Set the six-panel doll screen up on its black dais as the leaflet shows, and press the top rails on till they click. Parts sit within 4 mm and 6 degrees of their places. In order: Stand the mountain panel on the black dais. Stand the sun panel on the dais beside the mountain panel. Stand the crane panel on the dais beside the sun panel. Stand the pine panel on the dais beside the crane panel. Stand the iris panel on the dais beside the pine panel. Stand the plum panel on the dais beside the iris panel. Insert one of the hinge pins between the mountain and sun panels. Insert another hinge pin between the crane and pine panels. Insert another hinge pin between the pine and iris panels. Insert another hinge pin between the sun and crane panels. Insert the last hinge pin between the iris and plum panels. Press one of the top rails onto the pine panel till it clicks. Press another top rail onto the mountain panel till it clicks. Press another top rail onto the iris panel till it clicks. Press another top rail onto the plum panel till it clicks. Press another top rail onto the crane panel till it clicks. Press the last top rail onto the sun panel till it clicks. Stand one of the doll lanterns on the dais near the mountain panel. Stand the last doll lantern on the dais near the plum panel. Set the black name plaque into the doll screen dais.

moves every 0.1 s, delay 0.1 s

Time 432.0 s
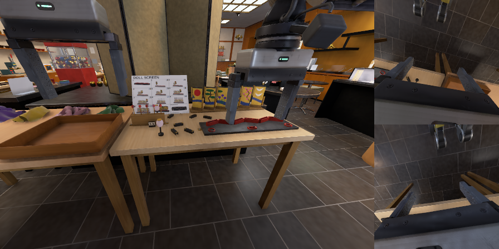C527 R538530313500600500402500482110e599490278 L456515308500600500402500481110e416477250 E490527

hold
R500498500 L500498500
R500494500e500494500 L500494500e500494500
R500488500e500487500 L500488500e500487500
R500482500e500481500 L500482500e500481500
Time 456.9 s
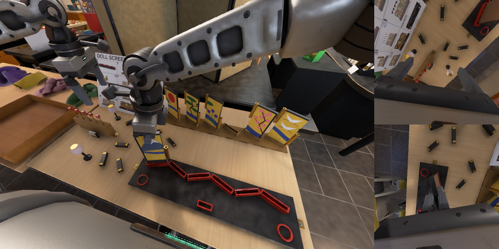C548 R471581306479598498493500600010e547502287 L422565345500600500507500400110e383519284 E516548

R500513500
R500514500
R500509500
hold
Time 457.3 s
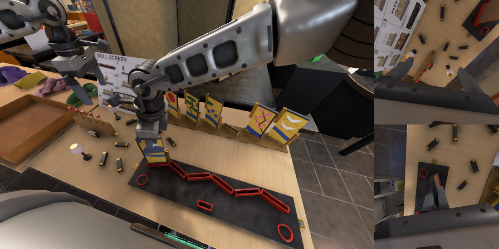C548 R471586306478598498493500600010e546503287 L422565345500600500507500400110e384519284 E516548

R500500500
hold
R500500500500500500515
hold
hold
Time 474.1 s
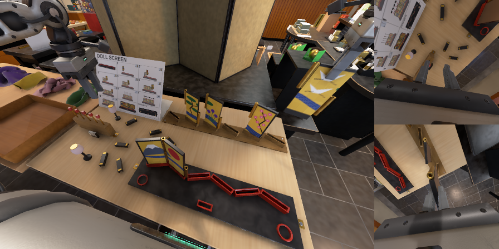C548 R599541336500600500551500586010e604498265 L422566345500600499507499400034e384520285 E516548

R464487500500492500500e490491504
R463496499500492500500e492494503
R462499497500492500500e493495503
R457501492499491500500e494494502
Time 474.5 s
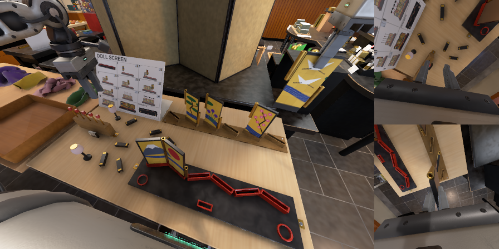C548 R583537335500600500540500592010e600495266 L422565345500600499507499400034e384520285 E516548

R451502488500489500500e494493501
R449502484500488501500e494493500
R450501480500489501500
R452501476500489501500
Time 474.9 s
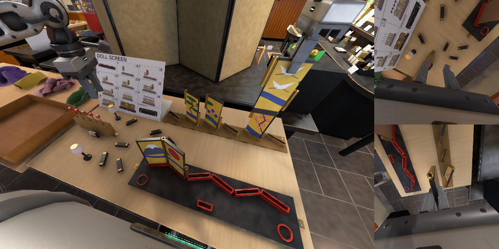C548 R564538330500600500526500597010e598493266 L422566345500600499507499400034e384520285 E516548

R453501473500489500500
R454501472500489500500
R456501471499489500500
R459501471499490501500e488490500
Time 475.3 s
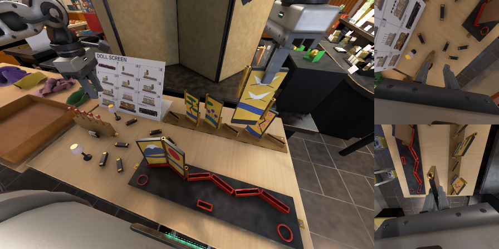C548 R544539318500600500510500600010e595490266 L422566345500600499507499400034e384520285 E516548

R462501471500492501500
R462503470500492500500
R462506469500492500500
R462514469500495500500
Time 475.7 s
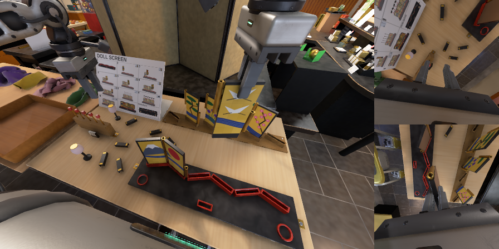C548 R524540303500600500495500600010e587485267 L422565345500600499507499400034e384520285 E516548

R464522471499498501500
R474531479499499501500e484500510
R485537488
R493532495
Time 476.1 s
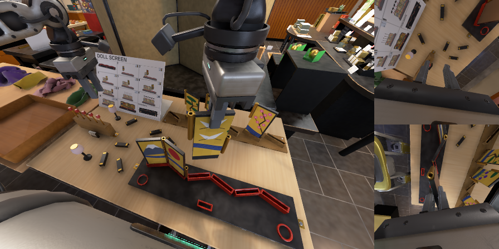C548 R514551294500600500493500600010e582484270 L422566345500600499507499400034e384520285 E516548

R498523499
R500512500
R500505500
R500502500
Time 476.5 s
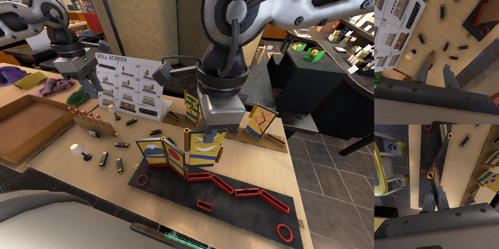C548 R512560293499600500493500600010e580487274 L422566345500600499507499400034e384520285 E516548

hold
hold
hold
R501509500
R502520500501500499500
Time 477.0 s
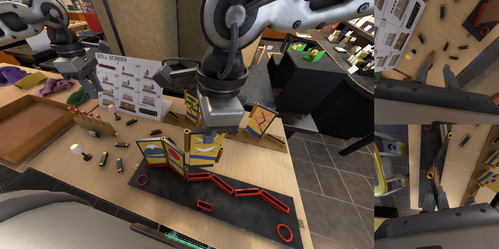C548 R512561293499600500493500600010e580488274 L422566345500600499507499400034e384520285 E516548

R501528500
R499530500
R498529500
R498525500e493507507
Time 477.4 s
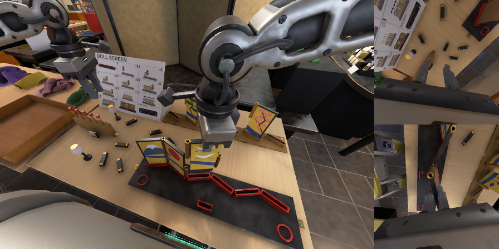C548 R513571293500600500493500600010e578491277 L422566345500600499507499400034e384520285 E516548

R499518499
R500513499
R500512500
R500513501
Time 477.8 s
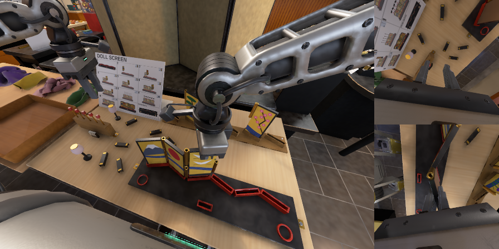C548 R512581293500600500493500600010e576495280 L422566345500600499507499400034e384520285 E516548

R500514500
R500514500
R500508500
hold
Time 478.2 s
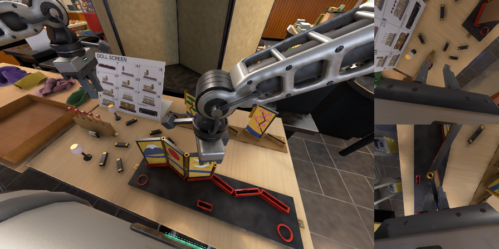C548 R512587293500600500493500600010e574497282 L422566345500600499507499400034e384520284 E516548

hold
R500500500500500500515
hold
hold
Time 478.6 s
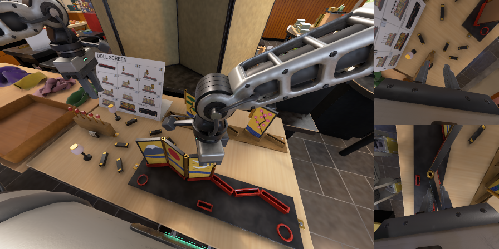C548 R512587293500600500493500600025e574497282 L422566345500600499507499400034e384520285 E516548

hold
R500498500
R500488500
R501476500500501500500
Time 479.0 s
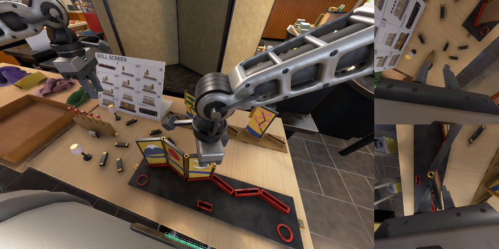C548 R512585293500600500493500600025e575496281 L422566345500600499507499400034e384520284 E516548

R506467500500502500500
R513466499500503500500 L501500500
R529474498500505500500e529487478 L508500502500502500500
R545483497500507500503e540492472 L517500505500505500500
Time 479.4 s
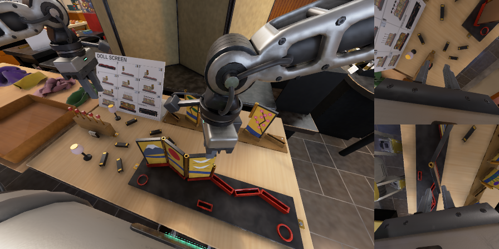C548 R516572293500600501496499600025e580492277 L422566345500600499507499400034e384520285 E516548

R554491496500509500500e546499469 L531500508500509500500e514484516
R555496496499509500500e545505467 L541501511500512500500e520480523
R556498497499509500500e543508464 L547501512501514500500e526481527
R556498497500510499500 L550501513500515499500e529483527
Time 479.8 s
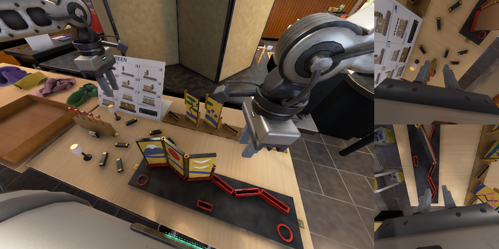C548 R542569291500600500511500599028e604492259 L439566350499600500490500401034e393512295 E516548

R556498496500510499500 L551500513500516499500
R555498496500510500503 L550501513500517500500
R556498497500511500500 L550502513501518500500
R556498496500511499500e523518459 L550501513501518499500
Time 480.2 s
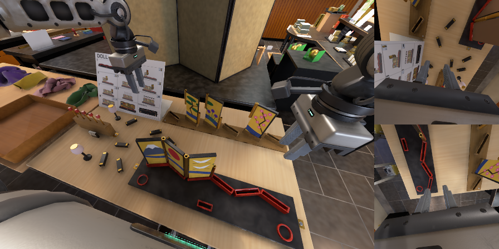C548 R563568290499600500524500597031e616497246 L458566355499600499468499405034e404507304 E516548

R556498497500510499500e520523462 L550501513500518499500
R556498497500510499503e517529466 L550501513500517500500
R557498497499510499500 L550501513501516500500
R556498497499510499500 L550501513501516499500
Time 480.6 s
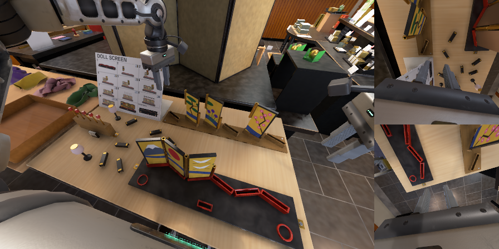C548 R591567288500600500541500591034e626511225 L483567361500600500442500419034e427506316 E516548

R556497497500510499500 L549501513500515499500
R556497497500510499500 L548502512500512500500
R555498497500509500500 L540507510501507500500
R552498497500507500503 L528512507
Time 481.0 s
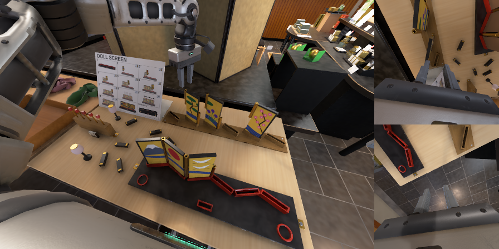C548 R615566286499600500554500584034e628518216 L503568366500600500428500430034e447510320 E516548

R540498498500505499500 L514515505
R526498499500504499500 L505516502
R515499500e499496499 L500512500
R507499500500501499500e499496500 L499506500e500499500
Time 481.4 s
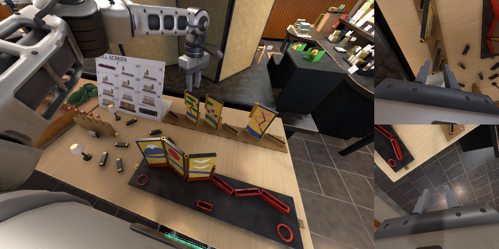C548 R628565285499600500559501581037e629519214 L507574367500600500428500431034e452513321 E516548

hold
hold
hold
hold
L500508501499500500500
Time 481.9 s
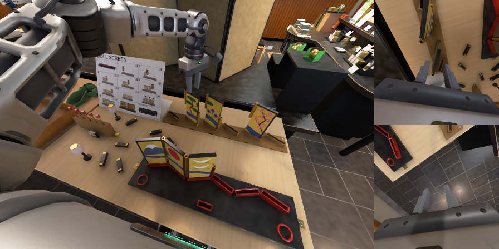C548 R628565286500600500559500581037e629519214 L507575367500600500428500430034e452513321 E516548

L500515501
L500518501
L499516501
L499515500
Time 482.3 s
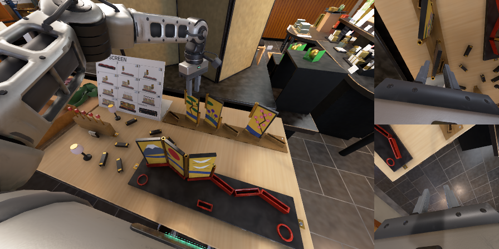C548 R628565286500600500559500581037e629519214 L507580368500600499428500431034e452515322 E516548

L500514500
L500513500
L500512500
hold
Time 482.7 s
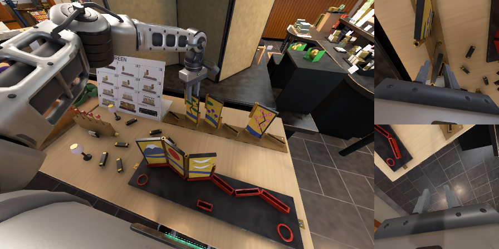C548 R628565286500600500559500581037e629519214 L507587368500600499428500430034e452519322 E516548

L500502500
hold
L500500500500500500466
hold
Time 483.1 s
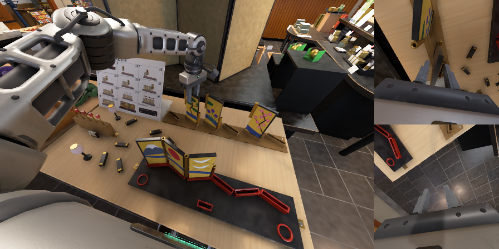C548 R628565286500600500559500581037e629519214 L507588368500600500428500430034e452519322 E516548

hold
hold
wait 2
L500489500
L501476500
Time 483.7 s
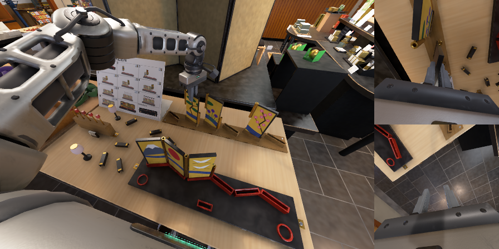C548 R628565286500600500559500581037e629519214 L507588368500600499428500430009e452519322 E516548

R500500500 L501462499
L503455496
L509454487500499500500
L516459476500498500500
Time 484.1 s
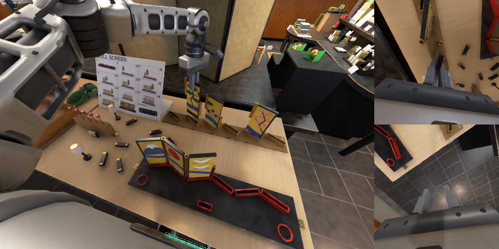C548 R628565286500600500559500581037e629519214 L509569365500600500429500430009e452510320 E516548

L522469467
L526478463500498500500e507479492
L524486465
L522491467500499500500
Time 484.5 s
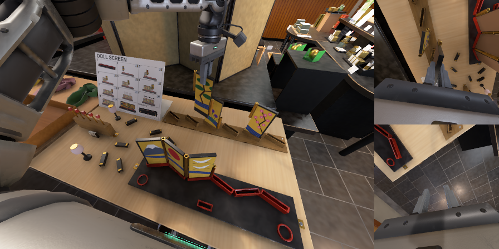C548 R628565286500600500559500581037e629519214 L519558350500600500430500428009e455502317 E516548

L522494465500499500500
L524492460500498500500
L525491456
L524491454499498500500
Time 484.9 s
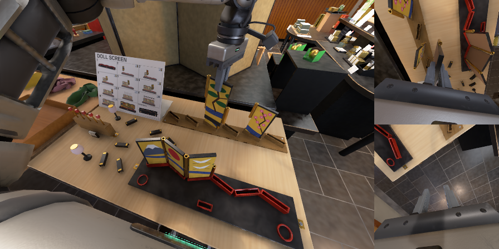C548 R628565286500600500559500581037e629519214 L528555336500600500432500427009e458498315 E516548

L520492453
L517491452500498500500e512484488
L512490450e510482486
L507491449500499500500
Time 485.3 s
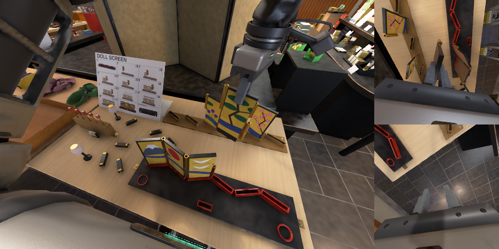C548 R628565286500600500559500581037e629519214 L537551312500600500434500425009e465491309 E516548

L501492454500499500500
L496493461
L493496467499499500500
L492501471
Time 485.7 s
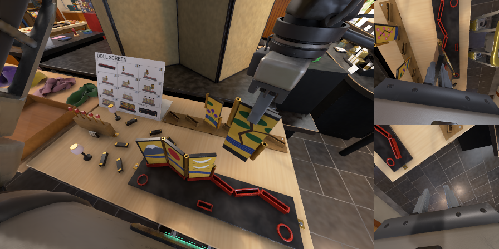C548 R628565286500600500559500581037e629519214 L536548296500600501435500424009e465486306 E516548

L492514476
L493525480e502499499
L496526488
L498521495
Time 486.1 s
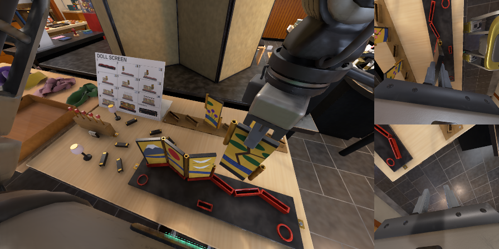C548 R628565286500600500559500581037e629519214 L533556286500600500435500424009e465485305 E516548

L500513499
L500506501
hold
L500500500
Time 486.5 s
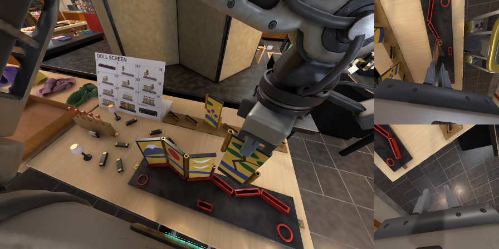C548 R628565286500600500559500581037e629519214 L533561286500600500435500424009e466486306 E516548

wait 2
L499510501
L498520502500499499500
L498527502
L498529501
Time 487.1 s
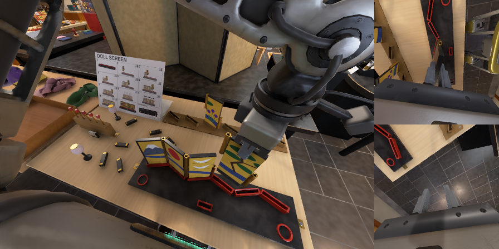C548 R628565286500600500559500581037e629519214 L532566286500600500436500423009e467489308 E516548

L498528501
L499524501
L499519501
L500514500
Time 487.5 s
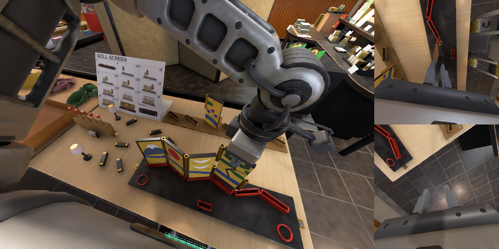C548 R628565286500600500559500581037e629519214 L532578286500600500436500423009e470493309 E516548

L500512500
L500513500e505503500
L500514500e506503499
L500513500
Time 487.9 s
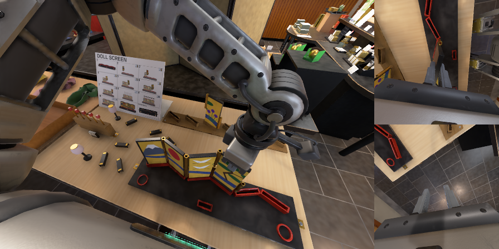C548 R628565286500600500559500581037e629519214 L532584286500600500436500423009e472495310 E516548

L500508500
hold
hold
hold
L500500500500500500515
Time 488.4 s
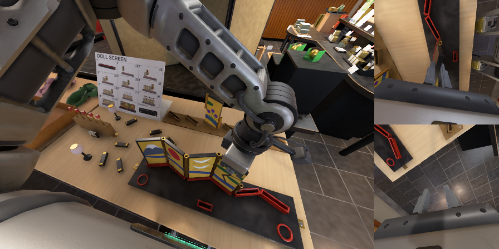C548 R628565286500600500559500581037e629519214 L532587286500600500436500423009e473496310 E516548

hold
hold
hold
L500494500
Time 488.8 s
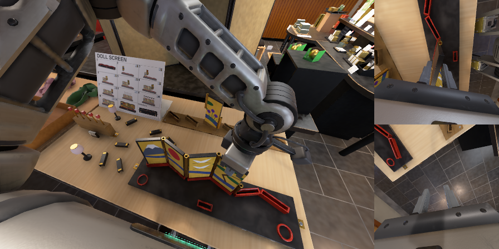C548 R628565286500600500559500581037e629519214 L532587286500600500436500423024e473496310 E516548

L500483500
L500471502
L499462504
L497461512500501500503
